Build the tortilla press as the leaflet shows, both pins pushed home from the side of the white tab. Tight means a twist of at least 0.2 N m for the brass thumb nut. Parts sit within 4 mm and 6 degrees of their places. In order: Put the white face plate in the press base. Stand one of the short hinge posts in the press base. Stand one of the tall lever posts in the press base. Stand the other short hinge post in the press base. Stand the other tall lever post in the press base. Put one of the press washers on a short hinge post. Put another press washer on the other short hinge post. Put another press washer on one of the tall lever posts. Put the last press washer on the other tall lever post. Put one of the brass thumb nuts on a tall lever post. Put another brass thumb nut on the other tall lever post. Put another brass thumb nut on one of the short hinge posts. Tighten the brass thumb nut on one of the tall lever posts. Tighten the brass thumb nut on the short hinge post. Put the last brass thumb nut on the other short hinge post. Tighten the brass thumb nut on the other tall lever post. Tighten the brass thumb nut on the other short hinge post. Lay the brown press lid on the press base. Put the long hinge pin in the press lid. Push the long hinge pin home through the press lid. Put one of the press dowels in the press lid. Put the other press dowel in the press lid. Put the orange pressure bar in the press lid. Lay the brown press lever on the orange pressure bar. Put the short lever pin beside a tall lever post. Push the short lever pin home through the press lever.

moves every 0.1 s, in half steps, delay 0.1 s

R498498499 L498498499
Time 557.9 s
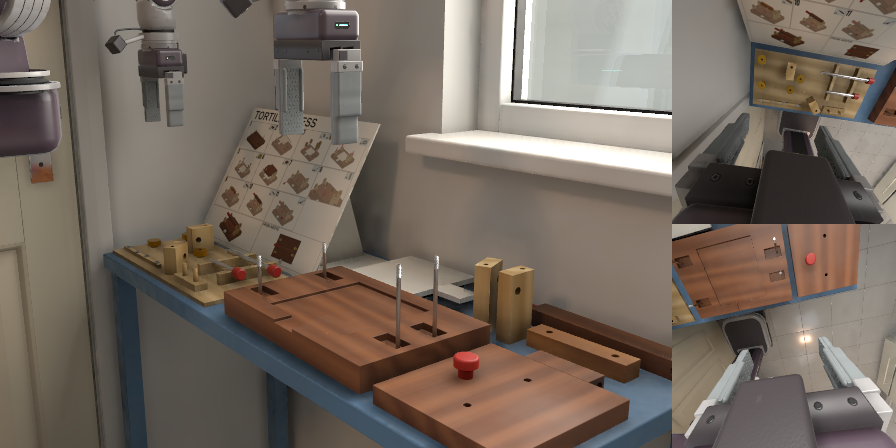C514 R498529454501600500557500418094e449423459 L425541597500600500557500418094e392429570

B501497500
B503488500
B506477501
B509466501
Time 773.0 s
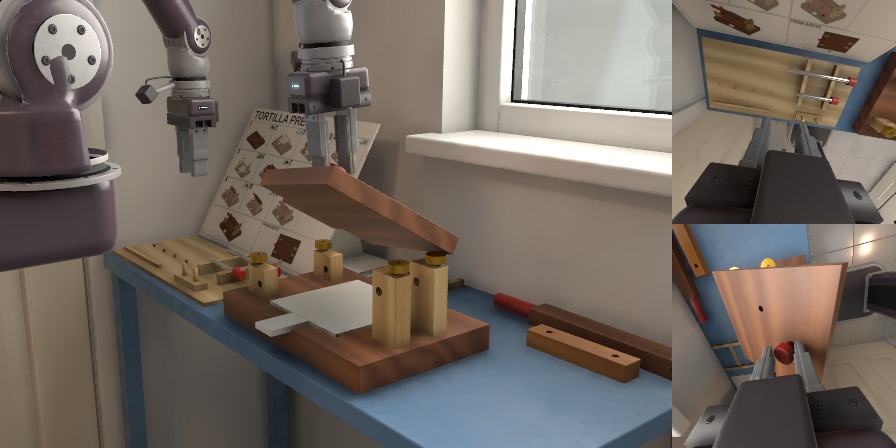C514 R500548492507600505424509436013e465445449 L441561576500600500558500419036e413455536

R478582513501482503500
R493574502502494501500
R497538497
hold
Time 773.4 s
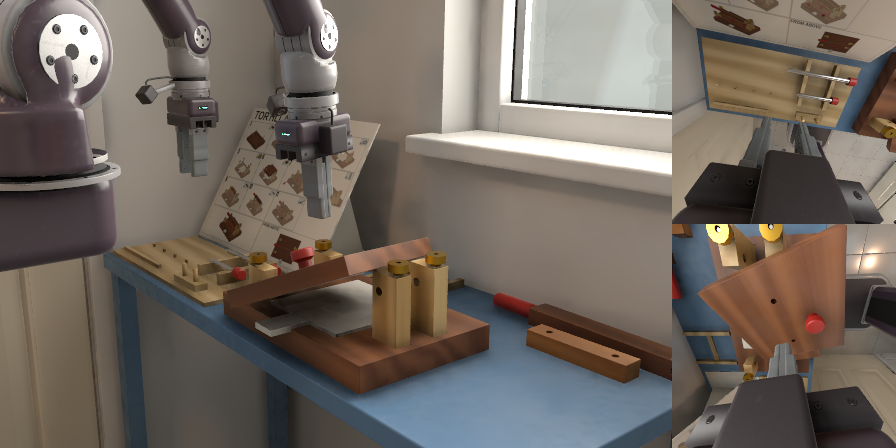C514 R498562495506600505429508430000e468452455 L442561576500600500558500419036e413455536

hold
hold
hold
R495504490493494495510
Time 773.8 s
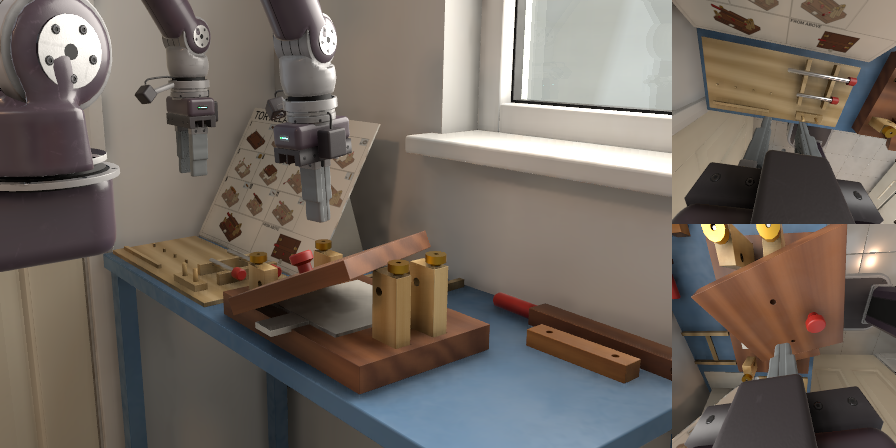C514 R498562494506600506429508430000e468452455 L441561576500600500558500419036e413455536

R490508481485488490522
R482512474477482487500
R477516465470476482514
R478516463467474481500
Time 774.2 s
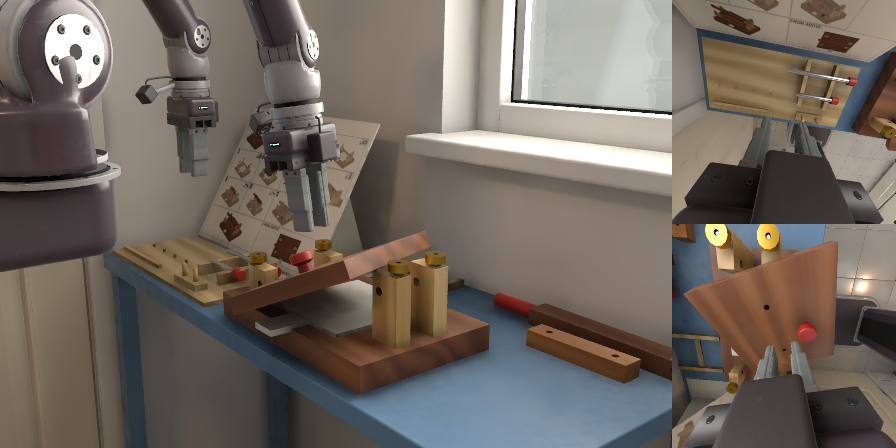C514 R494565489516598490440502420036e464454458 L442561576500600500558500419036e413455536

R481514467469474481508
R485512473474478484500
R489508479481486488500
R494502487490492494500
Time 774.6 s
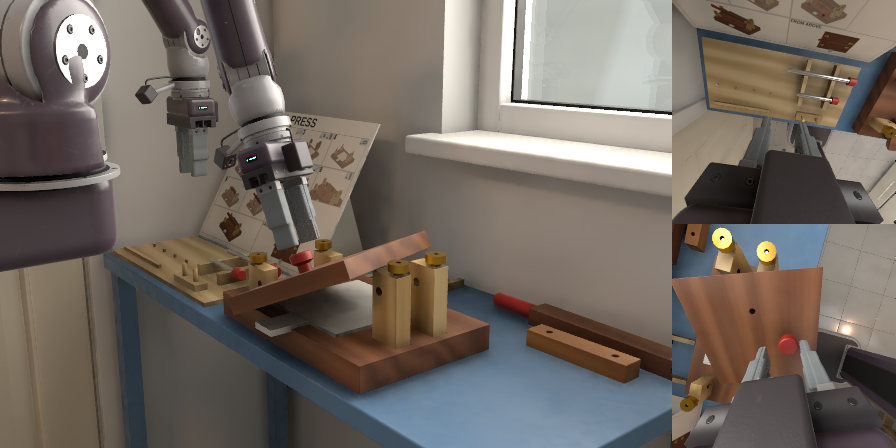C514 R491568483531592475453492412044e458457463 L441561576500600500558500419036e413455536

hold
hold
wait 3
R500500496
hold
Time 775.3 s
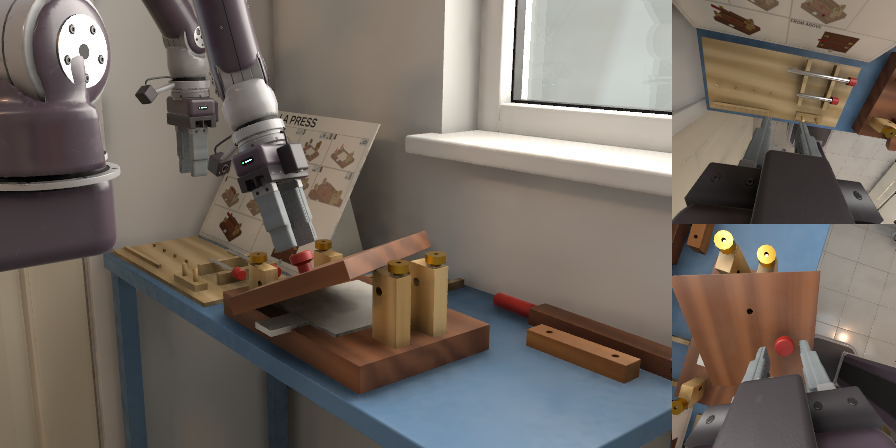C514 R491568483532591474454491412044e458458464 L441561576500600500558500419036e413455536

hold
hold
R502508494500502500497
R505516491500502500495
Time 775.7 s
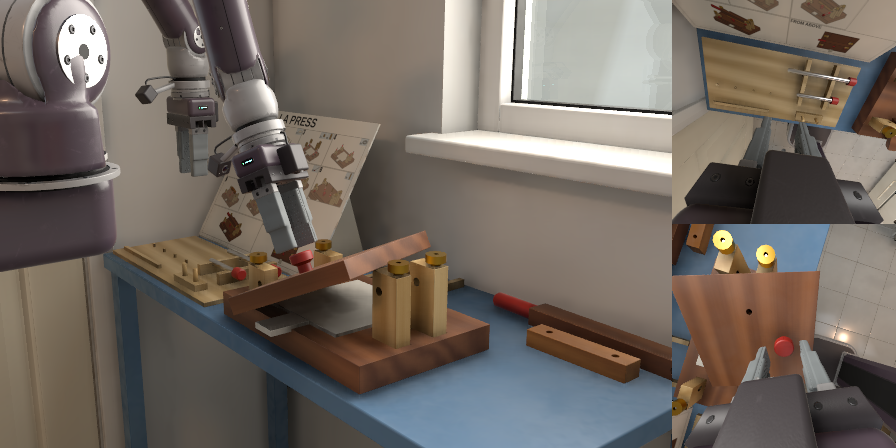C514 R491569482532591474453491412042e458458464 L441561576500600500558500419036e413455536

R508520490
R508520490
R505518491
R505516493
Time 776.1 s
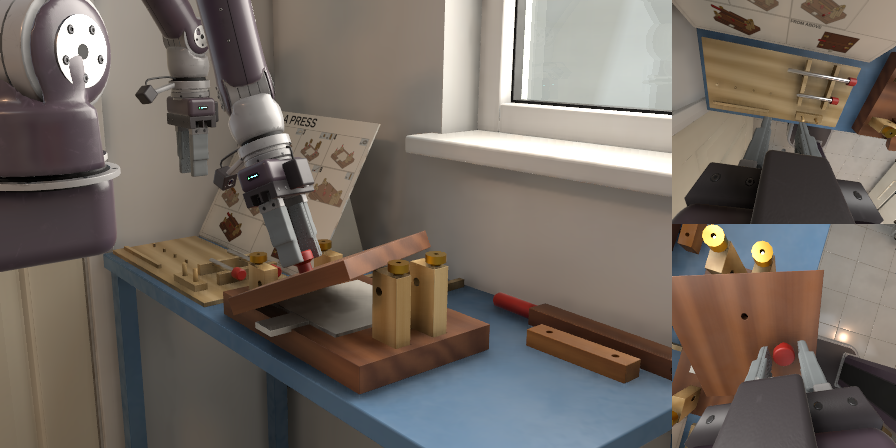C514 R493574481532591474453491412039e460461465 L442561576500600500558500419036e413455536

hold
R501500496503500499497
hold
R499498497500500500500
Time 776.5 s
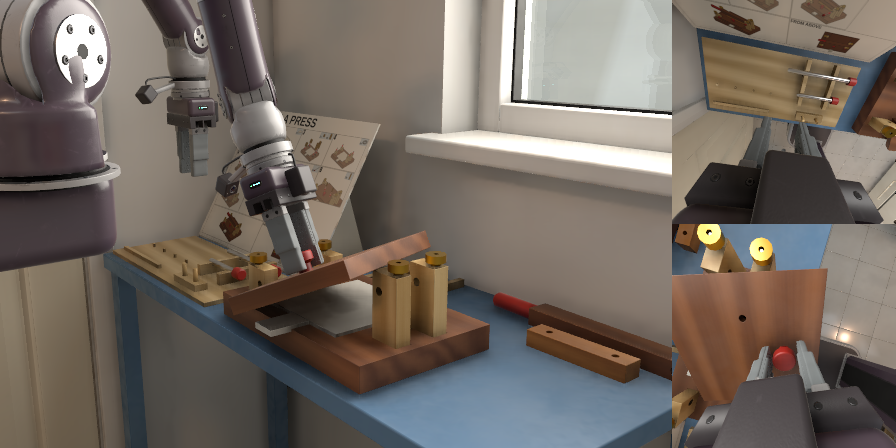C514 R494575481532591475453492412036e461462465 L441561576500600500558500419036e413455536

hold
hold
hold
R501502496
R502506494
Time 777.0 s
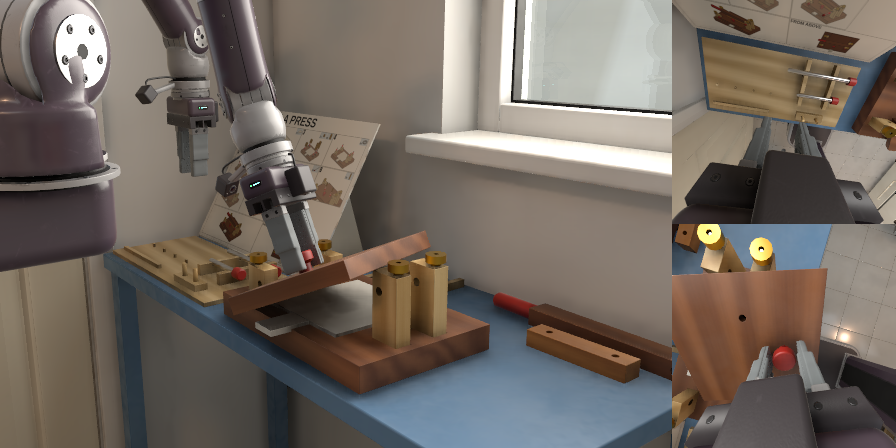C514 R494575481532591474453492412036e461462465 L441561576500600500558500419036e413455536

R502506494
hold
R499498497
hold
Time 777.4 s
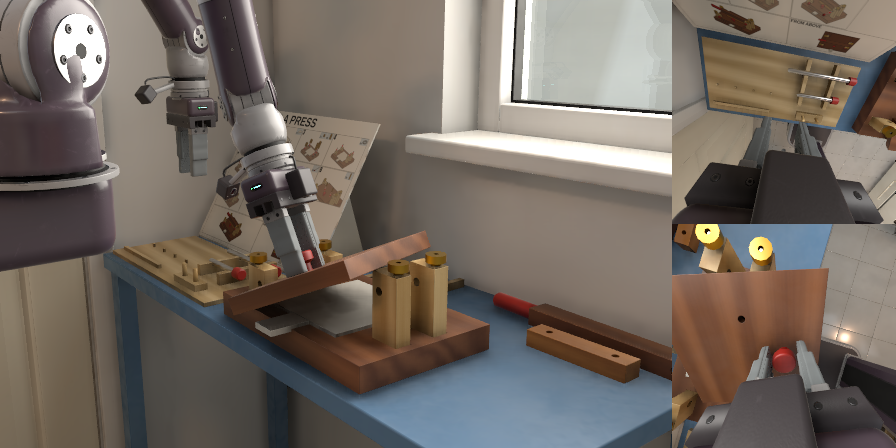C514 R494576480532591474453492412036e461463465 L441561576500600500558500419036e413455536

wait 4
R501500498
hold
hold
R499500497500500500496
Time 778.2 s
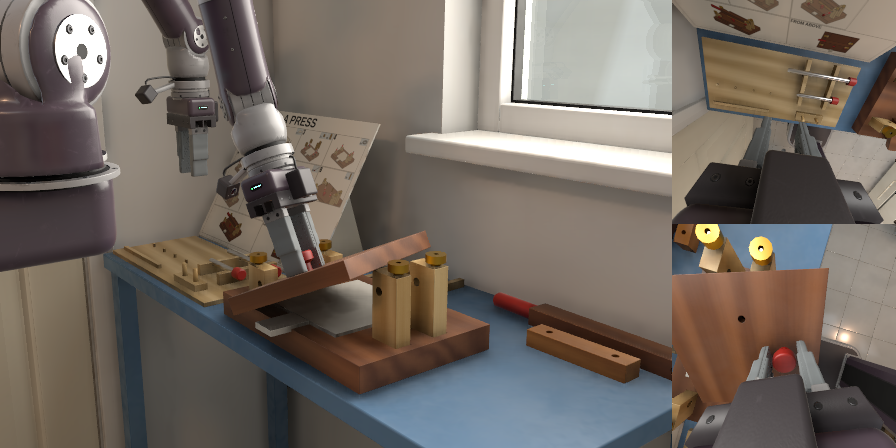C514 R494576481532591474453492412036e461463465 L441561576500600500558500419036e413455536

hold
R500500496500500500496
hold
R501500496500500500496
